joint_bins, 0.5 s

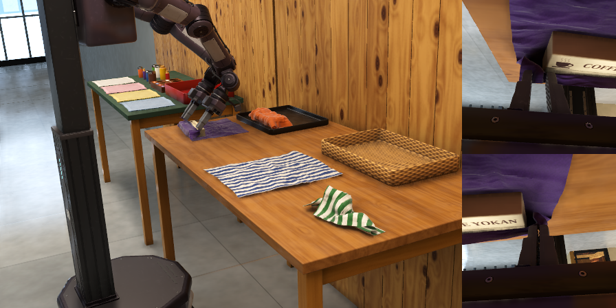R joints 67 -12 -137 34 -72 54 -38, 364 -28 49, -67 6 -74, -10 -99 1, 1. L joints 66 -4 -138 30 -84 48 -67, 383 155 49, -67 6 -74, -10 -99 1, 17. Torso joints 880. Base. Camera -461 -1933 588, 43 85 -30, 88 -46 -6

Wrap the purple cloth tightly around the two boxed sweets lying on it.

133 135 134 142 135 119 137 33 132 138 142 143 132 112 136 42 128 128 128 128
